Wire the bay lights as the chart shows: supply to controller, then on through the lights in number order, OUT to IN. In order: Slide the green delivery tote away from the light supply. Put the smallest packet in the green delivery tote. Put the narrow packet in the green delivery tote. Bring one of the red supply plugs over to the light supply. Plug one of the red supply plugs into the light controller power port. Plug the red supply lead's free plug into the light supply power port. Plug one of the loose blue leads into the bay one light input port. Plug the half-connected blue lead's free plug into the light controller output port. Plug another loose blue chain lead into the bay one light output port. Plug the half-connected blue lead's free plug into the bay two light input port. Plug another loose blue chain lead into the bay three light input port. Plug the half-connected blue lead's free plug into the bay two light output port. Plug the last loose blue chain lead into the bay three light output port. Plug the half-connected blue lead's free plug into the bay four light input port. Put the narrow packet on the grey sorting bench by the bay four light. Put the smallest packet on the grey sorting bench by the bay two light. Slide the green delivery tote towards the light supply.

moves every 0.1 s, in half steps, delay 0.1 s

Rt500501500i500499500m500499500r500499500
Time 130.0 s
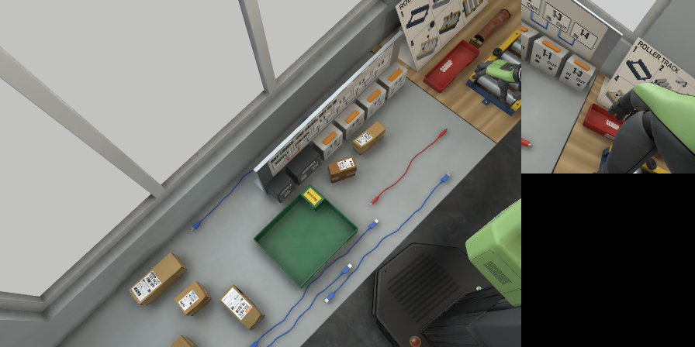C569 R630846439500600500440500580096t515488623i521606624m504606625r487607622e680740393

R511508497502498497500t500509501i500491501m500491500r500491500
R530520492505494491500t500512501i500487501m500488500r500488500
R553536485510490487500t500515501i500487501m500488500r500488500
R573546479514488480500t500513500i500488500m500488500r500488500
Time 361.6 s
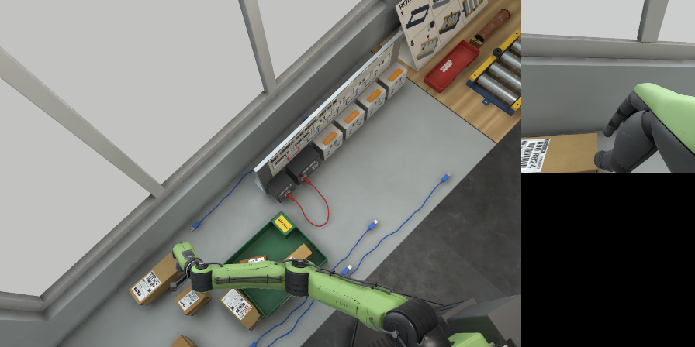C569 R372867318453588492474494596013t515527625i515566626m506543574r490540566e477835295

R501498498 B513499446
B510500459
R502498497 B507500472
R500500496 B503500486
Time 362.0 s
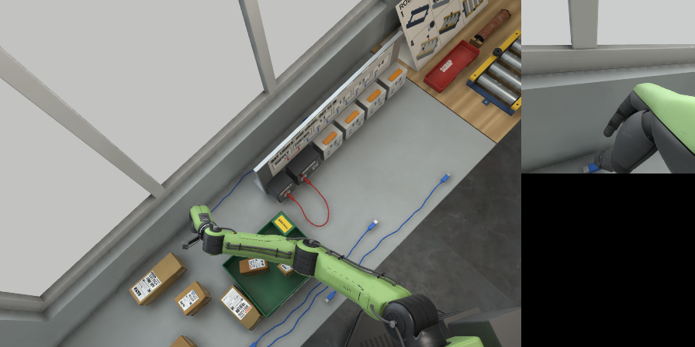C569 R382867344452588499488495599013t515527625i515566626m506543574r490540566e482835305

R500500496
hold
R501498498
hold
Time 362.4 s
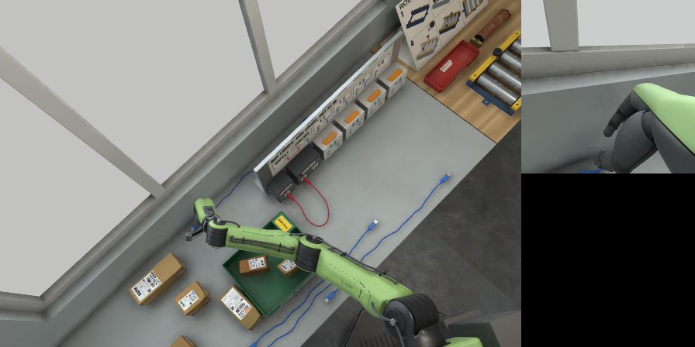C569 R384867346452588499489495599013t515527625i515566626m506543574r490540566e482835306

hold
hold
R500502500
R500510500e500512500
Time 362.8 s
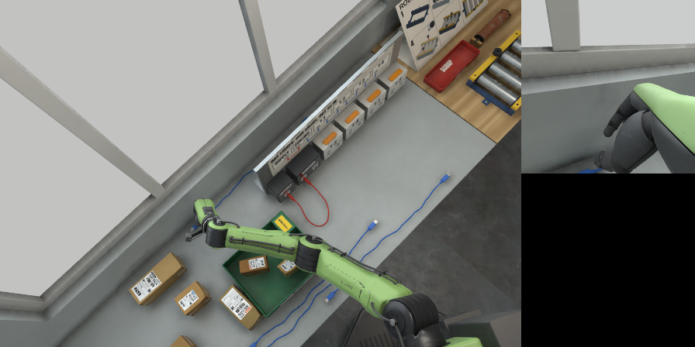C569 R384867346452588499489495599013t515527625i515566626m506543574r490540566e482835306

R501526498e500528500
R500542500e500542500
R498554499e501548498
R498558499e501550498
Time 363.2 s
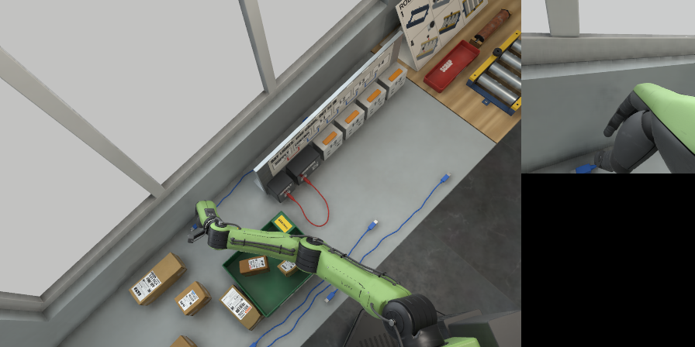C569 R384875346452588499489495599013t515527625i515566626m506543574r490540566e482843305

R501552498e501548498
R500546500e500544500
R500544500e500544500
R500542500e500544500
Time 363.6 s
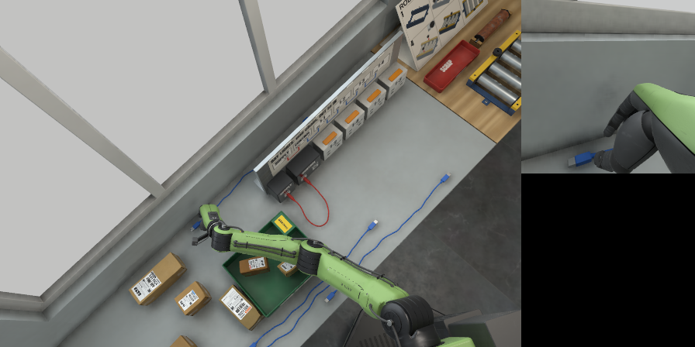C569 R384885346452588499489495599013t515527625i515566626m506543574r490540566e482852305

R500534500e499542502
R500518500e499528502
hold
hold
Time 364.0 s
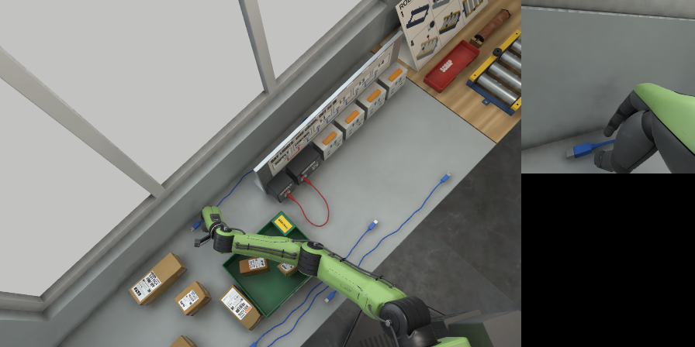C569 R384890346452588499489495599013t515527625i515566626m506543574r490540566e482858306

hold
hold
R488512500503492499500
R477522500504484500500
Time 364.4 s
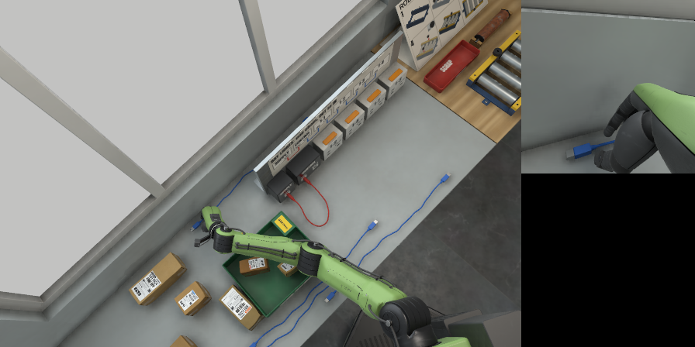C569 R383890346452588499487494599013t515527625i515566626m506543574r490540566e482858305

R465530500507476500500
R460534501508474502500
R468534502508478502500
R481530500505484503500
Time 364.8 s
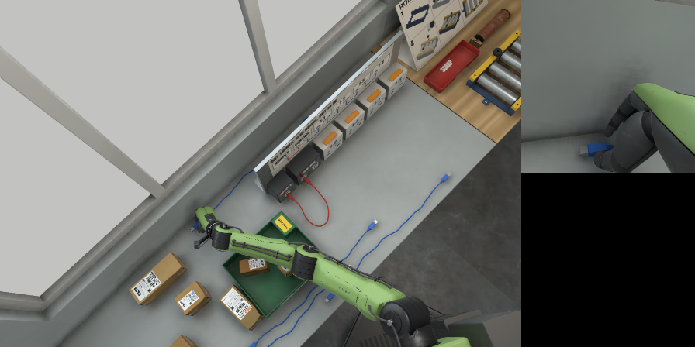C569 R376897346452588495471489595013t515527625i515566626m506543574r490540566e477855301

R490524501502492504500
R496520502500496504500
R499512502
hold
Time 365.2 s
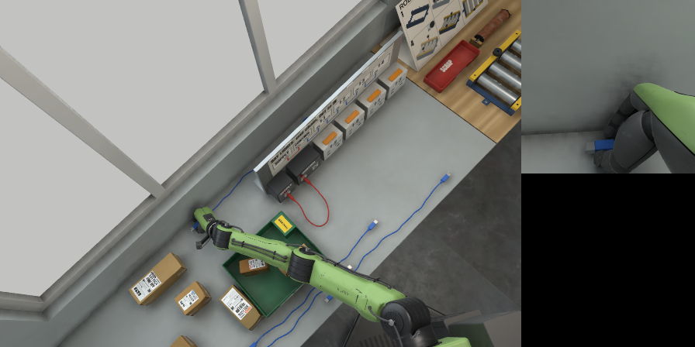C569 R374900346450586494467488594012t516528624i515566626m506543574r490540566e475853300

hold
Rt499504500i500495500
Rt499505500
Rt499505500i500494500
Rt499504500i501494500
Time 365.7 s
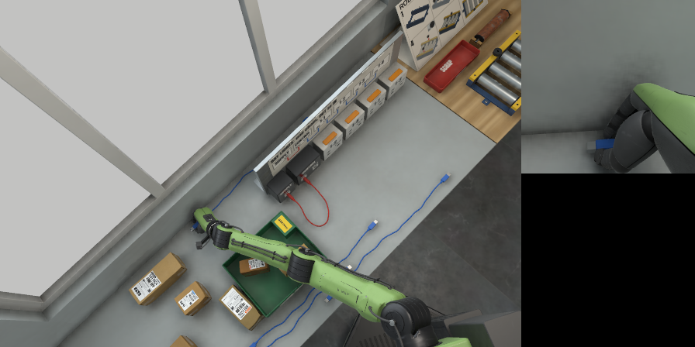C569 R374900346450586494467488594006t517531624i515562626m506543574r490540566e475853300

Rt499504499i501494498
Rt499512496i502486495m500500497r500500498
Rt500521492i503480491r500500497
Rt500522491i504480491m500500497r500500497
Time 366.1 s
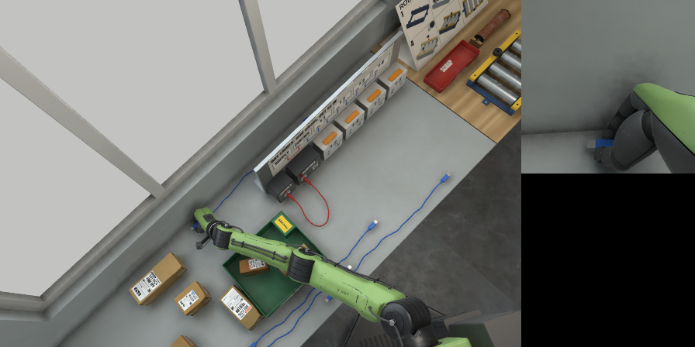C569 R374900346450586494467488594004t517532624i516558625m506544572r490540565e475853300

Rt500522491i504479491m500500497r500500497
Rt499521492m500500497r500500497
R503504502m500500497r500500497
R503494502502502497500t500521493m500500497r500501497
